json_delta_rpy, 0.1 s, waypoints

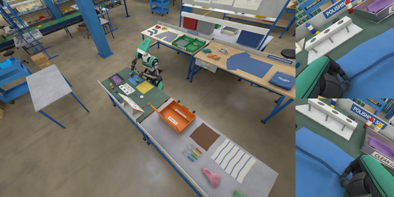R 414 -85 13, 0 18 -98, 100 1 0, 0, tips 16 46 121, 16 61 124, 6 45 63, -10 43 56, -22 42 51. L 431 110 13, -2 -17 -98, -100 5 1, 0, tips 16 -43 121, 16 -58 123, 6 -44 67, -10 -40 59, -21 -40 54. Base. Camera 1277 1692 1656, -34 -53 -78, -75 65 -12

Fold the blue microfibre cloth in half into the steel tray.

{"right": {"position": {"x": 0.0, "y": 0.0, "z": 5.0}, "rotation": {"roll": -0.2, "pitch": -0.3, "yaw": 0.0}, "thumb": {"thumb_x": 0.5, "thumb_y": 11.1, "thumb_z": -5.0}, "index": {"index_x": 1.9, "index_y": -11.3, "index_z": -3.2}, "middle": {"middle_x": 0.0, "middle_y": -0.2, "middle_z": 0.6}, "ring": {"ring_x": -0.5, "ring_y": -1.4, "ring_z": 0.4}, "little": {"little_x": 0.9, "little_y": -1.4, "little_z": 1.3}}, "left": {"position": {"x": 0.0, "y": 0.0, "z": 10.0}, "rotation": {"roll": 0.1, "pitch": 0.6, "yaw": -0.1}, "thumb": {"thumb_x": 1.1, "thumb_y": -11.6, "thumb_z": -3.5}, "index": {"index_x": 2.2, "index_y": 12.5, "index_z": -4.0}, "middle": {"middle_x": 0.0, "middle_y": -1.0, "middle_z": -3.8}, "ring": {"ring_x": 0.2, "ring_y": -1.0, "ring_z": -1.5}, "little": {"little_x": -0.3, "little_y": -0.8, "little_z": -2.6}}, "base": {"forward": -0.1, "left": 0.9, "turn_left": 0.0}}
